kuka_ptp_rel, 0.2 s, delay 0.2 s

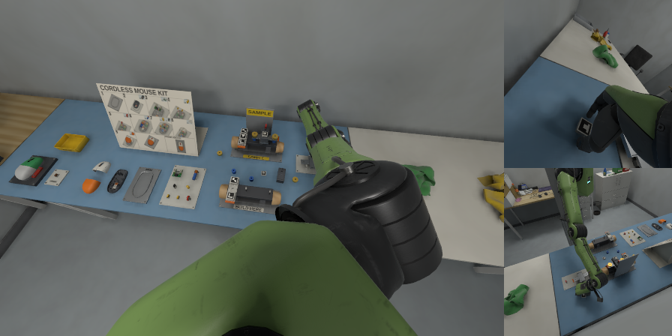R joints 33 38 30 -90 124, 370 -607 15, 3 -3 -100, -88 -48 -1, 26, tips 15 18 124, 15 75 126, 6 43 74, -10 41 66. Torso joints 786. Base. Camera 105 -36 723, 40 -26 -88, -54 -84 0

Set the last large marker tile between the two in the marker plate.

PTP_REL {A1 0.11, A2 0.00, A3 -0.24, A4 0.17, A5 -0.04}
GRIP(23.0)
SET_thumb({thumb_x -0.1, thumb_y 4.2, thumb_z -0.7})
SET_index({index_x 0.0, index_y -3.9, index_z 0.0})
